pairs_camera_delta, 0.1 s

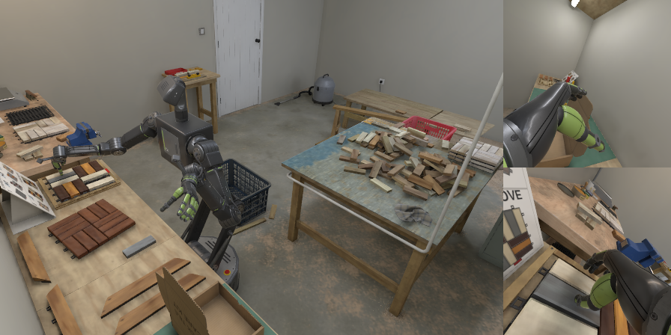R -1159 18 1907, -14 77 63, -67 -54 51, 55, tips 15 12 125, 24 82 125, 7 82 125, -10 40 66, -21 39 60. L -274 151 1086, -53 70 -47, -70 -5 71, 96, tips 15 12 123, 21 -106 124, 4 -106 125, -13 -107 122, -28 -104 102. Base. Camera 1126, 1 -84 -54

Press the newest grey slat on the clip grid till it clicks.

R: position x=-5 y=-1 z=+0 rotation rx=+0.1 ry=+0.0 rz=+0.1 grip=-1 thumb thumb_x=+0 thumb_y=+0 thumb_z=+0 index index_x=+0 index_y=+0 index_z=+0 middle middle_x=+0 middle_y=+0 middle_z=+0 ring ring_x=+0 ring_y=+1 ring_z=-1 little little_x=+0 little_y=+0 little_z=+0 | L: position x=+0 y=+0 z=+0 rotation rx=+0.1 ry=+0.0 rz=+0.1 thumb thumb_x=+0 thumb_y=+0 thumb_z=+0 index index_x=+0 index_y=+0 index_z=+0 middle middle_x=+0 middle_y=+0 middle_z=+0 little little_x=+0 little_y=+0 little_z=+0 | base forward=+0 left=+0 turn_left=+0.0
